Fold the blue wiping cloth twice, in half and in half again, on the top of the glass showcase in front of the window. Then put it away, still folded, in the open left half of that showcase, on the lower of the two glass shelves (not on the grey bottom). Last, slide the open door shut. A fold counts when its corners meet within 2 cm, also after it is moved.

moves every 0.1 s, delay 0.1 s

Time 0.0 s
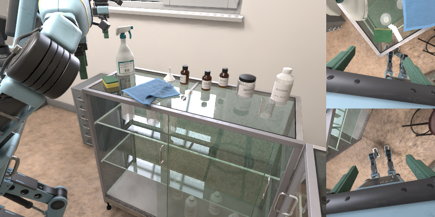C530 R438568425500600500529500404110e447536352 L432560531501600500529500404110e359529538

hold
R501501497 L497501500500500499500
R502502492 L493503499499501498500
R504503484 L485506497497502495500
R507504476 L476510495496503492500
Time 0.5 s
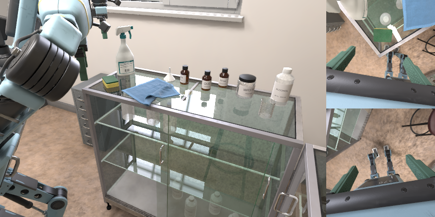C530 R440569421500600500529500404110e448538348 L429562530505600498528497404110e354531541

R510507467 L467513495495503489500
R512509459e498514460 L461515494494504487500
R514509454e495516456 L457517493493505486500
R514509452e494520456 L456518492492506486500
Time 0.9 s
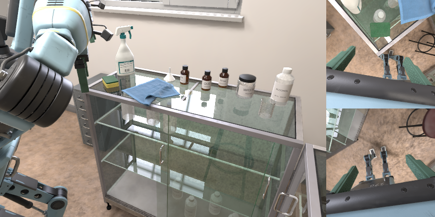C530 R445572404500600500529500404110e447544332 L412568528524596489520484403110e333549553

R514510453e493522459 L457518492492505486500
R514510454e490522461 L457518493493505486500
R514509454e487521463 L462518493494506487500
R514509454e486522465 L471519493493507487500
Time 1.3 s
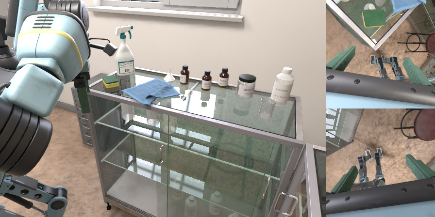C530 R451577383500600500529500404110e443554314 L394576524543587476506471405110e327587562

R513509457e485521469 L485519493493509488500
R511508464e483514474 L500519493494511490500
R508506473e485508481 L515518493494512491500
R505503483e489503488 L528518493494514491500
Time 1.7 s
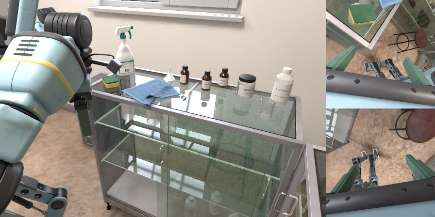C530 R455580367500600500529500404110e436561302 L394585520553575460485462409110e333611560

R504502491500500500500e494502494 L536519493495515492500
L539518493495515492500
R500500499 L538517493496515491500
L537515493497515492500
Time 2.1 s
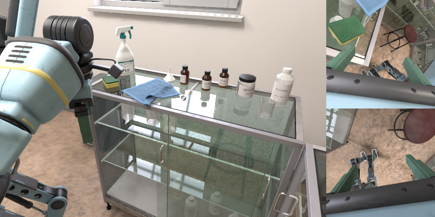C530 R456580365500600500529500404110e435562300 L410593517550565443460460418110e337619558

L534511493500515494500
L529507493503514496500
L524503493506513497500
L520499494508512499500
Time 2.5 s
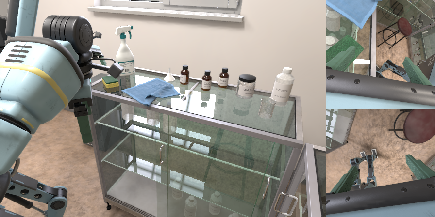C530 R456580365500600500529500404110e435562300 L423596513541564435440466428110e344613560

L517496494510511500500e539490501
L517495493512512500500
L518495492513513500500
L518495492513513500500e540483495
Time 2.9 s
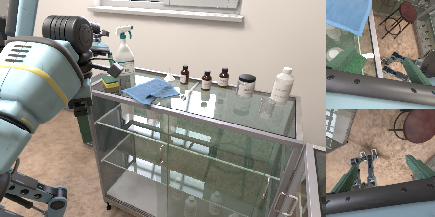C530 R456580365500600500529500404110e435561300 L431594510528575441426477436110e364609559

L517496492513513500500e532475496
L517496492512513500500e529474495
L520497492512512500460e529473493
L525500492512513500460e530475490
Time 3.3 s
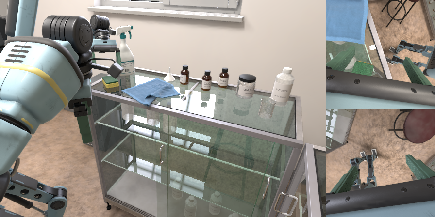C530 R456580365500600500529500404110e435562300 L439593506517586452415488449109e378598557

L529504491512513500460e529475488
L535509491512513500462e530474485
L540513491512514500500e530473482
L544516491512514500500e531471478
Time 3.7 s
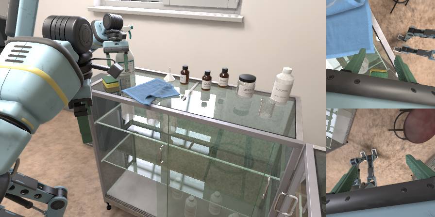C530 R456580365500600500529500404110e435562300 L454596503507594466406495467057e392586550

L547517491512513499500e533475473
L548518491512513499500e534481468
L548518491512514499500e537485462
L548518491511514499500e537492457
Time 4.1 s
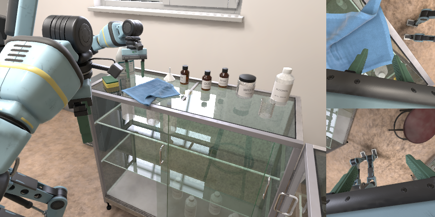C530 R456580365500600500529500404110e435561300 L475603499502599483401499487057e407576536

L545518491511513500500e534496454
L539514492509511499500e528495457
R500500500 L531512493507509499500
L521508495505506499500
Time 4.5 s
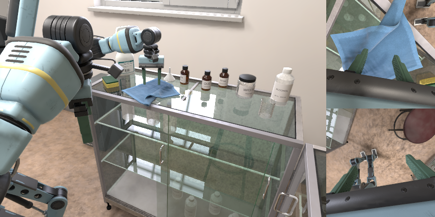C530 R456580365500600500529500404110e435561300 L492609496499600497400500504057e420574517

L513506497503503499500
L506504499
hold
L500500500500500500500
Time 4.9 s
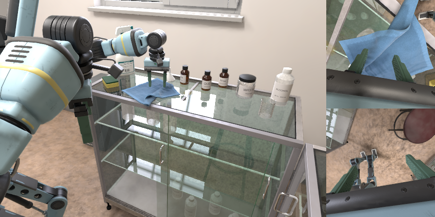C530 R456580365500600500529500404110e435562300 L495611495500600500400500507057e422574512

hold
L500500499
hold
hold
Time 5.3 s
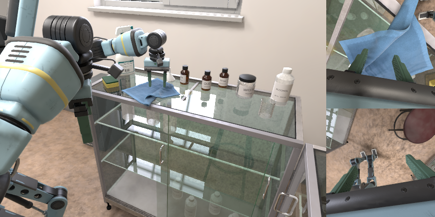C530 R456580365500600500529500404110e435562300 L495611495500600500400500507057e422574512

L502503500
L504507500
L505512499
L506516499
L505518500
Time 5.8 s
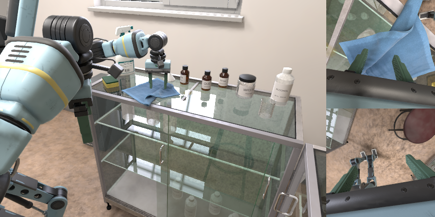C530 R456580365500600500529500404110e435562300 L497615495500600500400500507057e423577510

L503518500
L502514499
L501509500
L500505500
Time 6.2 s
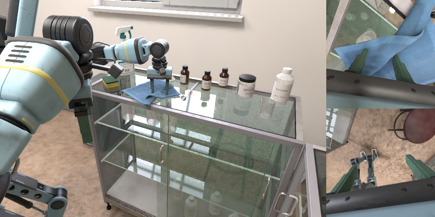C530 R456580365500600500529500404110e435562300 L498621495500600500400500507057e424580510

hold
hold
hold
hold
L500502500500500500516
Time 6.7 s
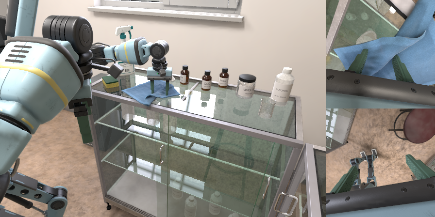C530 R456580365500600500529500404110e435562300 L498622495500600500400500507057e424580510

hold
hold
hold
L500502500500500500514
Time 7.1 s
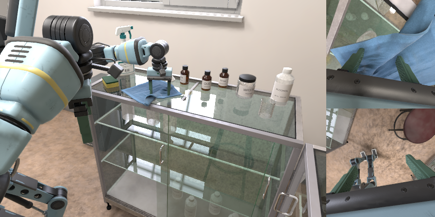C530 R456580365500600500529500404110e435562300 L498622495500600500400500507073e423580511

hold
L500502501500500501515
hold
L500502500500500500510
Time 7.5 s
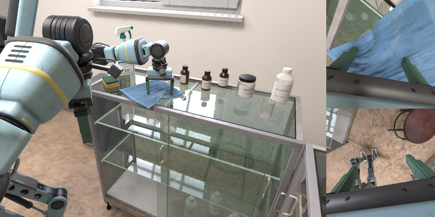C530 R456580365500600500529500404110e435562300 L498622495500600500400500507101e424580510

hold
hold
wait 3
L499502501500499500500
L498502502500497500500
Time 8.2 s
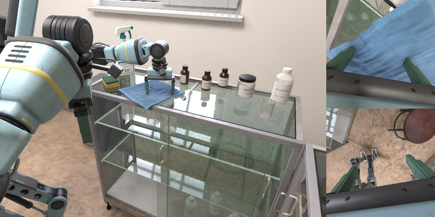C530 R456580365500600500529500404110e435562300 L498622495500600500400500506110e423580511

L496502503500493501500
L494502504500490501500
L493502505500489500500
L492502506500488500500
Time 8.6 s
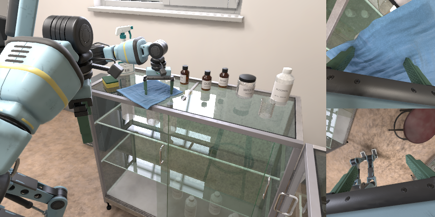C530 R456580365500600500529500404110e435562300 L496622496500600500400500494110e422581514

L493502505500489501500
L494501504500491501500
L496496503500494500500e497495506
L497490501500496500490
